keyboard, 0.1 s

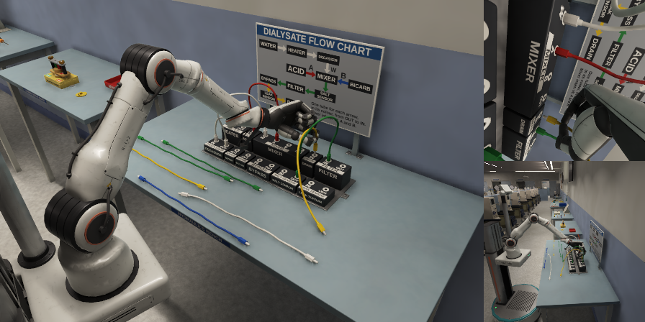R 223 701 1108, 84 36 -42, 44 3 90, 0, tips 26 56 156, 27 74 157, 9 64 89, -15 61 79, -31 59 72. Base. Camera 836, -3 57 82, 100 5 0

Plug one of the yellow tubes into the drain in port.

> f3 thumb 0 -3 2 index -1 3 2
